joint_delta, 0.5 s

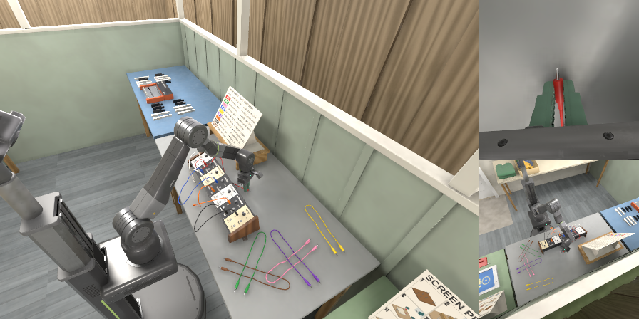R joints -19 54 72 -5 53 -101, 646 112 18, 4 -6 -100, -84 -54 0, 10. Torso joints 460. Base. Camera 164 -660 1012, 37 66 -65, 88 -47 2

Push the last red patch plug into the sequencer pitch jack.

R492433464488641492490 B500500500
